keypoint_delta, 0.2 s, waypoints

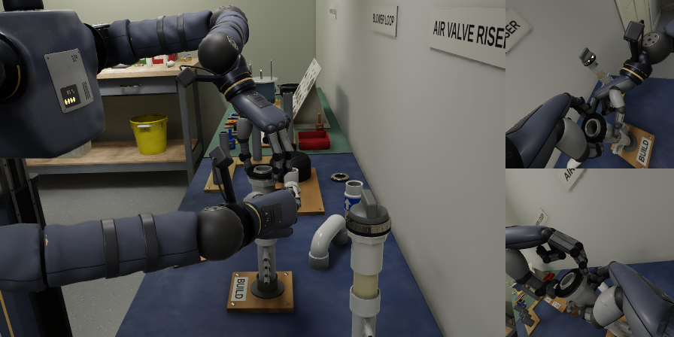R 7 331 733, -16 31 94, 98 0 17, 34, tips 15 20 124, 24 70 125, 6 70 125, -10 43 56, -22 41 51. L 5 274 742, 0 100 0, -78 0 63, 52, tips 16 -13 125, 24 -80 125, 7 -79 125, -10 -42 56, -22 -42 51. Base. Camera 540, -2 35 94, 100 5 0

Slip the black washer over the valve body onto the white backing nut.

R502500500511501502483502498t503545481i497478493m499481493r500500500l500500501 L500505500511500491489500508t500489499i500506500m500506499r500499500l500500500 B500500500
